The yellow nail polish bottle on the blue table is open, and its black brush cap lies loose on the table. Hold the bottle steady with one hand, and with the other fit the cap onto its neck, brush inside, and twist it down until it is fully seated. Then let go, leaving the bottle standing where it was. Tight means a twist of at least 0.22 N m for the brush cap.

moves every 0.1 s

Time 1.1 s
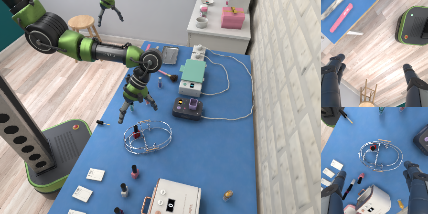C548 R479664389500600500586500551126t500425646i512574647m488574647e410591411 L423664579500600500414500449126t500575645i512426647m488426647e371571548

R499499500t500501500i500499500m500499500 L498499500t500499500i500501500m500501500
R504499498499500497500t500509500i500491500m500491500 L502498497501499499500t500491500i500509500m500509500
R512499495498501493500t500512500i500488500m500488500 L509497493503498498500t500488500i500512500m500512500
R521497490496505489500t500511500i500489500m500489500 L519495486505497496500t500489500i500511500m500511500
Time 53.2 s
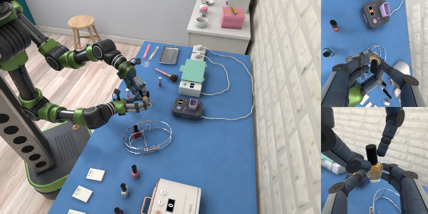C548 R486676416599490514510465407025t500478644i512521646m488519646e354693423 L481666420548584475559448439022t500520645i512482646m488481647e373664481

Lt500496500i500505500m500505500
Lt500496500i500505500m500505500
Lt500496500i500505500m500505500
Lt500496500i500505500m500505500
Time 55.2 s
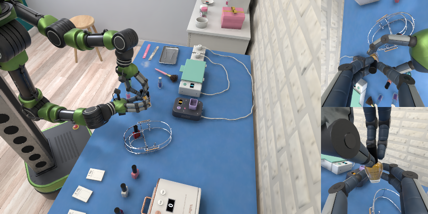C548 R486676416599490514509465407025t500478644i512522647m488519646e354693423 L481666420549583473419555521006t500513644i512490646m488490646e392624471

L497498500538563481500
L497498500538563481500
L497498500538563480500
L497498501538563480500
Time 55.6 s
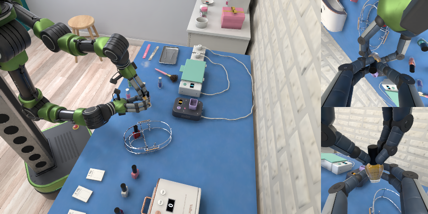C548 R486676416599490514509465407025t500478644i512523647m488519646e354693423 L481666419548584473468545583004t500512644i512491645m488490646e389626465

Rt500524490i500476491m500479492 L498498501538563480500
L498499501538562479500
L498500501538562479500
L498500501537562479500
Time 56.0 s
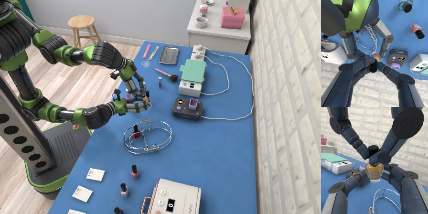C548 R486676416599490514510465407025t500478644i512523647m488520646e354693423 L481665419547584473539508592004t500512644i512492645m488490646e381642465

L498500501537563479500
L499499501537563478500
L499499501537563478500
L499499501536562478500
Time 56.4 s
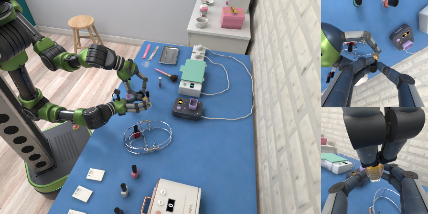C548 R486676416599490514510465407025t500478644i512522647m488520646e354693423 L481665419546585474582471550004t500512643i512492645m488490646e374656470

L499499501534561479500
L500499501526547482500
L500498501516529488500
hold
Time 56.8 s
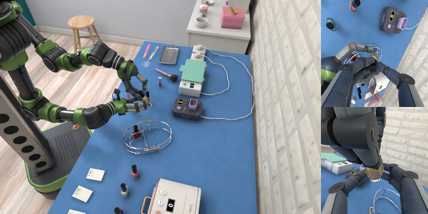C548 R486676416599490514509465407025t500478644i512522647m488520646e354693423 L481665420547584475585449487004t500512643i512492645m488490646e372663476

hold
hold
hold
Lt500479489i500515492m500519491
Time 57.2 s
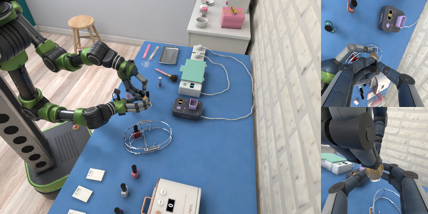C548 R486676416599490514509465407025t500478644i512522647m488520646e354693423 L481665420548584475584448484004t500512643i512492645m488490646e372663477

Lt500490496i500507497m500509497
Lt500501500i500499500m500499500
Lt500502500i500498500m500498500
Lt500503500i500497500m500497500
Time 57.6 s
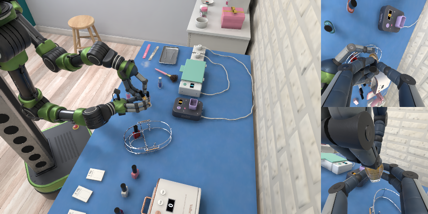C548 R486676416599490514509465407025t500478644i512522647m488520646e353693423 L481665420548584475584448484008t500514644i512491645m488488646e372663477

Lt500503500i500496500m500496500
Lt500505501i500491501m500492501
Li500489501m500491501
Li500488501
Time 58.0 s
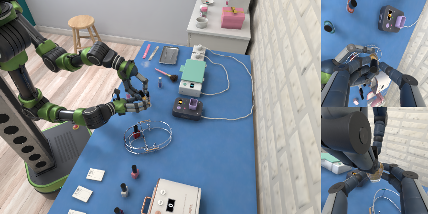C548 R486676416599490514509465407025t500478644i512522647m488520646e353693423 L481665420548584475584448484020t500519645i512482646m488481647e371663477

Li500496501m500498500
Lt500501501
hold
Lm500501500
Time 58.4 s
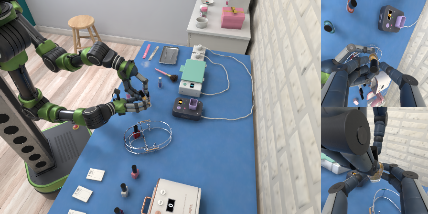C548 R486676416599490514510465407025t500478644i512522647m488520646e353693423 L481665420548584475584447484023t500520646i512480647m488480647e371663477

L499499500493488504500i500501500
L498500500483471509500
L498499500474455514500
L499498500470446516500
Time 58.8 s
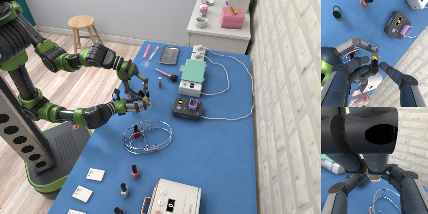C548 R486676416599490514510465407025t500478644i512522647m488520646e353693423 L481666420547585474588457520023t500520646i512480647m488480647e372662474

L500498500468443516500
L500497501468441516500
L499497501468441517500
Rt500524491i500476491m500478491 L499497501468441517500
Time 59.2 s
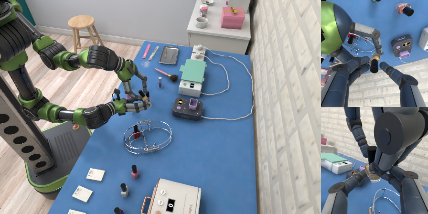C548 R486676416599490514509465407025t500478644i512522647m488520646e353693423 L481666419547584473561491579023t500520646i512480647m488480647e376652467

L499497501468441517500
L499498501468442518500
L499497502468442518500
L499498502468442518500
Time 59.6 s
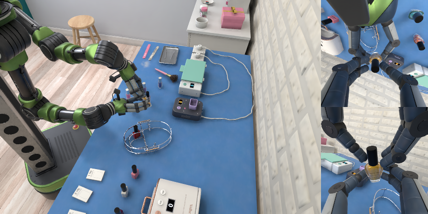C548 R486676416599490514509465407025t500478644i512522647m488519646e353693423 L481666419548583473500530595023t500520646i512480647m488480647e383637464

L498498502468442519500
L498498502468442519500
L498498503468442519500
L498498502467443519500
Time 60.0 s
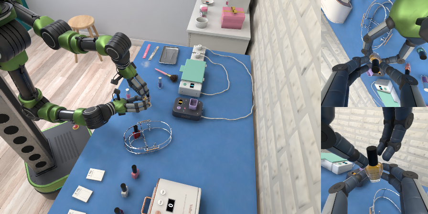C548 R486676416599490514510465407025t500478644i512522647m488519646e353693423 L481666419549584474440553560023t500520646i512480647m488480647e390623466

L498498502467443518500
L497498502467443518500
L498498502467442518500
L498499501466442518500
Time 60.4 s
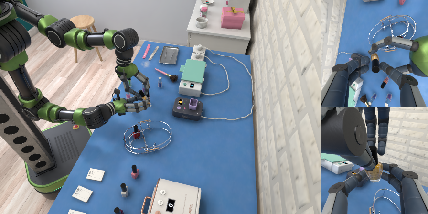C548 R486676416599490514510465407025t500478644i512522647m488519646e353693423 L481665420549584476413548492023t500520646i512480647m488480647e393624471

L498500501466443518500
L498500501465443518500
L498499501465443518500
L497499501466443518500
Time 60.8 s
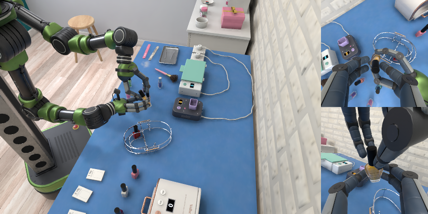C548 R486676416599490514510465407025t500478644i512522647m488519646e353693423 L481665420548584475433517427023t500520646i512480647m488480647e390638478

L497499500473455514500
L496499500483473509500
hold
hold
